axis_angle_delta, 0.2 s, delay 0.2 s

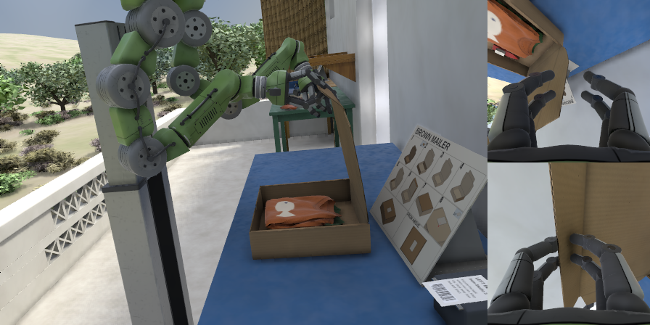R 469 -73 412, 99 -1 -14, -14 0 -99, 3, tips 19 -10 144, 18 9 143, -18 10 144, -18 -9 144. L 499 235 307, 40 -41 -82, 71 70 0, 44, tips 18 30 147, 18 -30 146, -18 -30 146, -18 30 146. Base. Camera 397 -1215 544, -14 95 -26, 99 11 -12

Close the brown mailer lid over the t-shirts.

right position: -0.5 0.0 -0.6; rotation: 0.00 -1.00 -0.01 3.9; gripper: 0.0; thumb: 0.0 1.2 -0.6; index: 0.0 -1.8 -0.9; middle: 0.0 -1.9 -0.9; ring: 0.0 2.4 -1.6
left position: 0.0 0.0 0.0; gripper: 4.3; thumb: 0.0 0.0 0.0; index: 0.0 0.0 0.0; middle: 0.0 0.0 0.0; ring: 0.0 0.0 0.0
